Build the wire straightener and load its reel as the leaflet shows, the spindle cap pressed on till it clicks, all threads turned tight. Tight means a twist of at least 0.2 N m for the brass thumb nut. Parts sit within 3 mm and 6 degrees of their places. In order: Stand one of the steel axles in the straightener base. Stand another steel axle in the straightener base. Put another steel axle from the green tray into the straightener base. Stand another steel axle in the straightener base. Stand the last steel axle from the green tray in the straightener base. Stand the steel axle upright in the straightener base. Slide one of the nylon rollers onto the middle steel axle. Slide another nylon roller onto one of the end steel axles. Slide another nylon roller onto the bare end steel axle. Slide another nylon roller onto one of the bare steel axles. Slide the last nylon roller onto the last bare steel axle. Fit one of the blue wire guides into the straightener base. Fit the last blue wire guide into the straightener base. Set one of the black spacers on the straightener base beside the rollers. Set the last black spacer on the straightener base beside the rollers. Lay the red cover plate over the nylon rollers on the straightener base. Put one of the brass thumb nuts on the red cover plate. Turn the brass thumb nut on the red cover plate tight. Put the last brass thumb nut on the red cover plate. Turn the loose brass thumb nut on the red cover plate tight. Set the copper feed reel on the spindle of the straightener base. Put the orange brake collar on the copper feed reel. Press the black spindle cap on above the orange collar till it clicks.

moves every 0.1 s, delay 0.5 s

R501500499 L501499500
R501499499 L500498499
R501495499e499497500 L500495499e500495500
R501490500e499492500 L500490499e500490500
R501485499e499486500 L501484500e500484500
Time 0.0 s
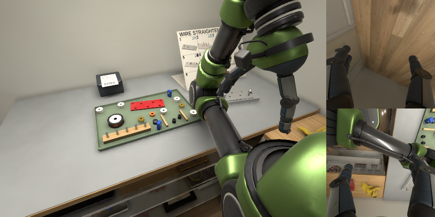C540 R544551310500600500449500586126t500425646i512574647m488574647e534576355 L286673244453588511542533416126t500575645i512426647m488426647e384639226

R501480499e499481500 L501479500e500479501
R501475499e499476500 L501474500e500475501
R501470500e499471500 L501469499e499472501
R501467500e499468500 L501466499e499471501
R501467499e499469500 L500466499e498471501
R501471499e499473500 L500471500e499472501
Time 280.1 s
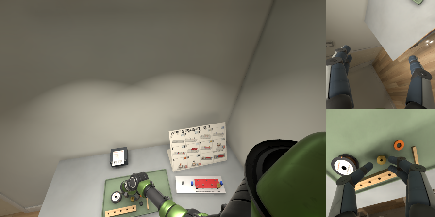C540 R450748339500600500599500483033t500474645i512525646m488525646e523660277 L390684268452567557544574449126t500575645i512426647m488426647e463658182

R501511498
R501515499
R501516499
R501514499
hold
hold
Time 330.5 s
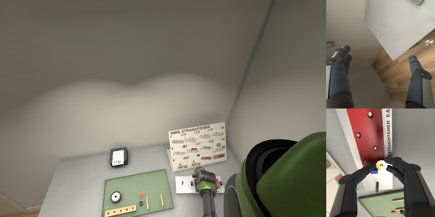C540 R551745354501600500499500400021t500480644i512517646m488519647e537663256 L390684268452567557543574449126t500575645i512426647m488426647e462658183

R499498498499491500500i500498499
R499498498499478500500
R500499499499463500500
R500499499499450501500
R499499499500441501500i500499500
R499500499500435501500t500501500
R499501499501436501500t500497501i500498501m500495500
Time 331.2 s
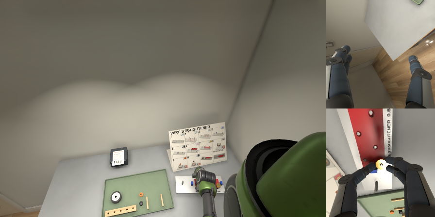C540 R551745354501600500508499400021t500481644i512518646m488519647e537663256 L390684268452567557543574449126t500575645i512426647m488426647e463658183

R500501500500448501500i500502501
R500501500500464501500t500497501m500495500
Ri500499500m500499500
R501500500500492500500t500504499i500496499m500497498
Rt500508497i500493498m500494497
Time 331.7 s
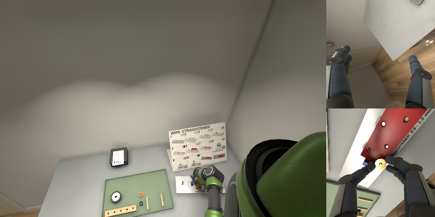C540 R551745353502600499571498430022t500480644i512518646m488519647e538663261 L390684268452567557543574449126t500575645i512426647m488426647e463658183

Rt500510497i500491497m500492497
R501499501
Rt500507498i500492498m500493498
R501499501500509500500t500514494i500486495m500487495
R501499502500521500500t500520491i500481493m500482493
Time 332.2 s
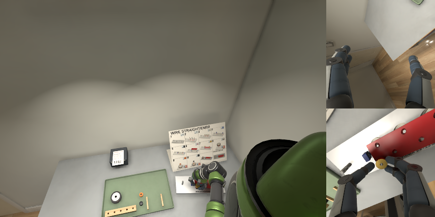C540 R551745353500600500593500464021t500479645i512519646m488515646e540663269 L390684268452567557543574449126t500575645i512426647m488426647e463658183

R501499502500535499500
R501499502500545499500t500520491m500482492
R501499501501551499500
R500499500501553500500m500480491
R500499500502550500500t500519492
R500499500502545500500
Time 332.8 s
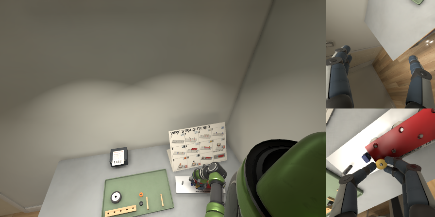C540 R551745354500600499585500448015t500483643i512516646m488514646e540663267 L390684268452567557543574449126t500575645i512426647m488426647e462658183

R500499500502533500500
Ri500486494m500477490
hold
hold
R498500499t500518492m500475488
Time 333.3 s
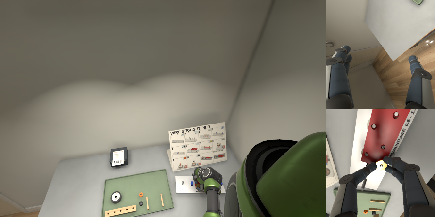C540 R551745354500600499538499407015t500483643i512514646m488516647e537663260 L390684268452567557543574449126t500575645i512426647m488426647e462658183

hold
Rt500512495i500491496m500483493
Rt500503499i500498499m500496499
Rt500499500i500501500m500501500
R498500499499501500500t500497500i500502500m500502500
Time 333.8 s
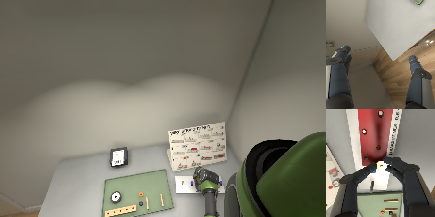C540 R552745355500600501517501401015t500484643i512514646m488517647e536663257 L390684268452567557543574449126t500575645i512426647m488426647e462658183

Rt500496501i500503500m500502500
Rt500497500
Rt500499500i500502499
R499500498t500502500
R499497498t500496500i500506499m500507499
R496486498t500485502i500517500m500515499
R487478497500497500500t500476502i500526500m500522499
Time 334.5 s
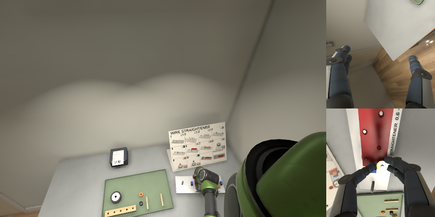C540 R551745355500600500516500401022t500480643i512518646m488521648e536663257 L390684268452567557543574449126t500575645i512426647m488426647e462658183

R468479495500492500500t500480502i500519501
R449487493500487500500
R437494492500485500500t500495500
R432498492500484500500
R431499492500483500500
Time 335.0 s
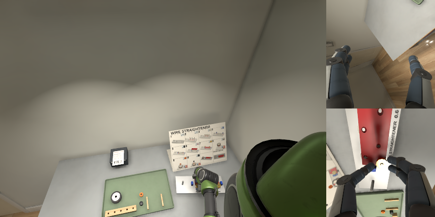C540 R551743354500600500516500401042t500471644i512530646m488531647e537663255 L390684268452567557543574449126t500575645i512426647m488426647e463658183

R431500492500483501500t500499500
R431500492500483501500
R430500492500483501500
R430500492500483501500
R430499491500483501500
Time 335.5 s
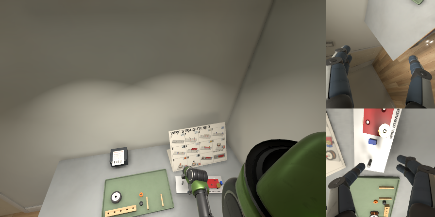C540 R529738352501600500534500406072t500455645i512544647m488544646e539663252 L390684268452567557543574449126t500575645i512426647m488426647e463658183

R430499491500483501500
R430499492500483501500
R430500492499483501500
R430500492499483501500
R430500492499483501500
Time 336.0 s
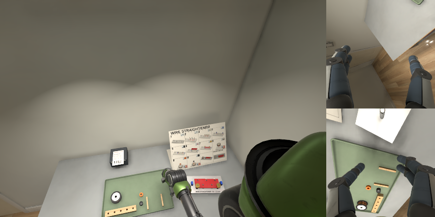C540 R503739349502600500554499416073t500454646i512544647m488544646e540663255 L390684268452567557543574449126t500575645i512426647m488426647e463658183

R430499492500483502500
R431499491500483502500
R431499491500483501500
R431499491500483501500
R432500492500483501500
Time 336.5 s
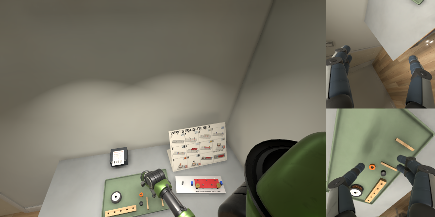C540 R474739346502600500573499431073t500454646i512544647m488544646e535663266 L390684268452567557543574449126t500575645i512426647m488426647e463658183

R436505492500484501500
R446512494499487501500
R465521495499492501500
R483524497500496501500
R496518498
